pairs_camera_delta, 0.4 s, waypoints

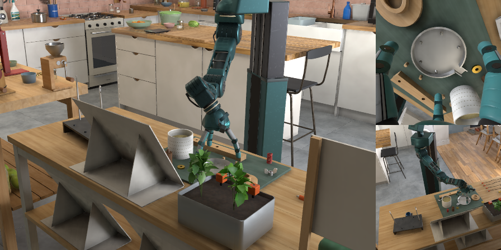R 98 96 1568, 0 94 34, -95 -11 30, 148, tips 0 -84 153, 73 42 153, -73 42 152. Base. Camera 713, 0 -94 -34

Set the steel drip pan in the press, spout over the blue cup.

position x=-1 y=+53 z=+20 rotation rx=+0.2 ry=-0.6 rz=+0.2 thumb thumb_x=+0 thumb_y=+1 thumb_z=+0 index index_x=-1 index_y=+0 index_z=+0 middle middle_x=+0 middle_y=+0 middle_z=+0 | base forward=+0 left=+0 turn_left=+0.0
